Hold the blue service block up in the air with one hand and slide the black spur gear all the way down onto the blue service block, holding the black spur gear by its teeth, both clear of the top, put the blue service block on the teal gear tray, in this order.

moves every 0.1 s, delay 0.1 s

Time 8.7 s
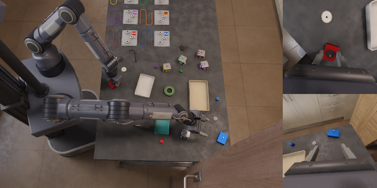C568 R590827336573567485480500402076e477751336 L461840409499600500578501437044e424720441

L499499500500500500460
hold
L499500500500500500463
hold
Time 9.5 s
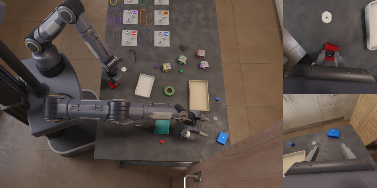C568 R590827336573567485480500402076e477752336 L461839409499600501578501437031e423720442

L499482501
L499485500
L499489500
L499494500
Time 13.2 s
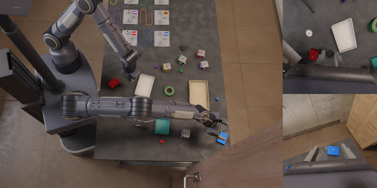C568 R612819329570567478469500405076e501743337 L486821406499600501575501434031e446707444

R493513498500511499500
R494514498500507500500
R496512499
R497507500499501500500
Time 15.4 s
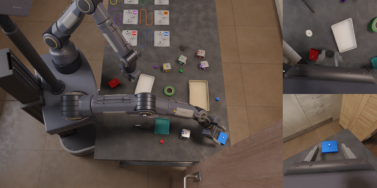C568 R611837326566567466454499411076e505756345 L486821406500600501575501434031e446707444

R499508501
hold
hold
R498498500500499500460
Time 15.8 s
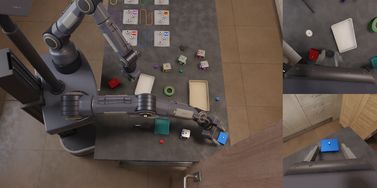C568 R612841326566567466454500411076e506760346 L486821406499600501575501434031e446707444

R498498500500499500460
R498498500500500500460
R499498501500500500460
R499498501500500499490
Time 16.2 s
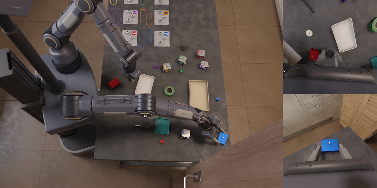C568 R611841326566567466455499411059e506760345 L486821406499600501575501434031e446707444

R499498501500500499490
R498497501500500500490 L500499500
R498488501 L505498499500499500500
R496477502500499500500 L510497497500498500500
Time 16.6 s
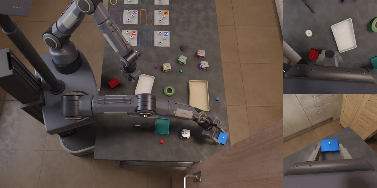C568 R611840326566567466455500411059e506759345 L487821406499600501576501434031e446707444

R488471509500494499500 L514497496500498500500
R478471514500489499500 L516496495500498500500
R474480516500487500500 L516496495500497499500
R475491516500488500500 L515496495500497499500
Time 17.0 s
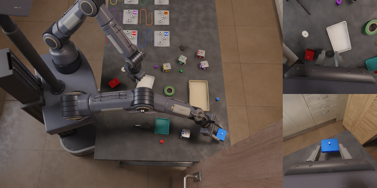C568 R606829330570566474465500406059e502745347 L493820404499600501578501437031e448710443

R476499515500489501500 L516496495500497499500
R475500515500488501500 L516496495
R474498515500488500500 L517496494499497500500
R475495516499488499500 L518496495499497500500
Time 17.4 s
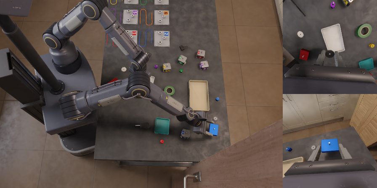C568 R596829336573567487482500402059e498737359 L500819402500600501580501440031e451712440

R472495517499486499500e490499532 L521496494500496499500
R467496519500483500500e490495522 L526494491500496499500
R463496523500481500500 L529494490500496499500
R462496524500481500500 L530494491500495500500
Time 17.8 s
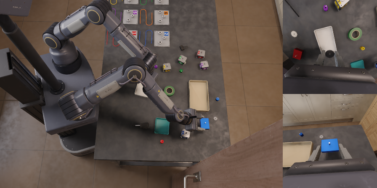C568 R584827343574567503503500400059e494736376 L511817398500600500583500445031e455717437

R462497524500480500500 L529494490500495500500
R461497525500480500500e493491504 L528495489500496499500
R461498525500480500500 L524498489500496499500
R461498526500480500500 L521500488500496499500
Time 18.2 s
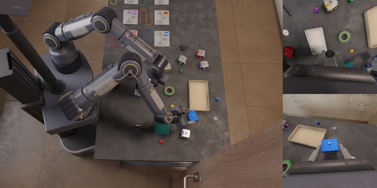C568 R568826353571567523531500405059e489731379 L523815394500600501587500450031e460725432

R461497525500479500500 L516503488499497499500
R461497525500479500500e495493500 L510504489499498499500
R462498525500480500500e495495502 L504506492
R462498525500480500500e495495502 L499507493500499500500
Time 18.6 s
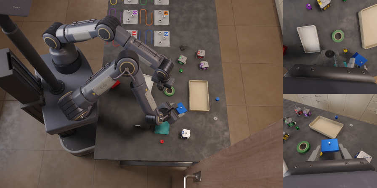C568 R552825363561567543557500418059e487727379 L529816389500600500589500454031e464733427

R462497525500480500500e495494501 L498505496
R461497525500479501500e495494502 L498502498
R463498524500480501500
R465498522500482500500
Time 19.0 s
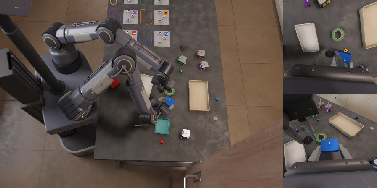C568 R536824373547567558578500438059e484724381 L529818387500600500589500455031e465735425

R471498518500485500500
R479498514500489500500
R487499508500494500500
R494499504500497500500
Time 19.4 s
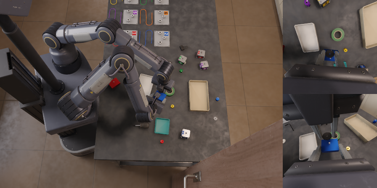C568 R526824380535567566588500453059e482722382 L529818387500600500589500455031e465735425

hold
hold
R499499500
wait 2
R499500500
hold
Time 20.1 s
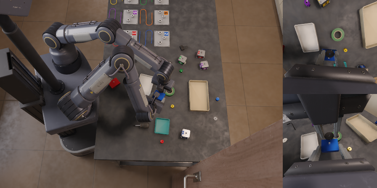C568 R525824380534567566589500455059e482722382 L529818387500600500589500455031e465735425

hold
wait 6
L495499495
L492499489
L492500488
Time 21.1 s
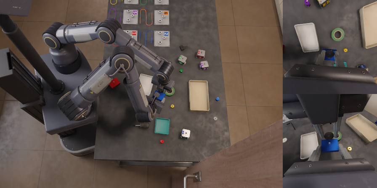C568 R526824380534567566589500455059e482722381 L529819387500600500589500455031e465735425

L493502491
L496503496
L498502499
L499502500
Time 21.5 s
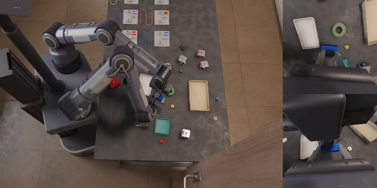C568 R525824380534567566589500455059e482722381 L527819382500600500589500455031e464734422

hold
L499500501
L500500501
L499500502
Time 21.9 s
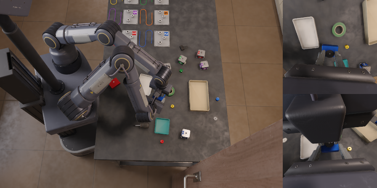C568 R526824380534567566589500455059e482722381 L527820382500600500589500455031e464735422

L498500502
L497500501
hold
L499500499
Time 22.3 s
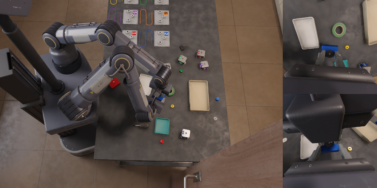C568 R525824380534567566589500455059e482722382 L527820382500600500589500455031e464735422

hold
L499500500
L499500501
hold
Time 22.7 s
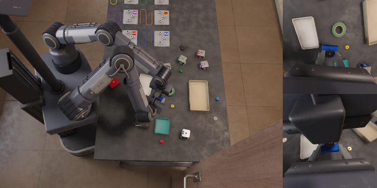C568 R526824380534567566589500455059e482722381 L527821382500600500589500455031e464735422

L499500501
hold
hold
L498502501
L498506501
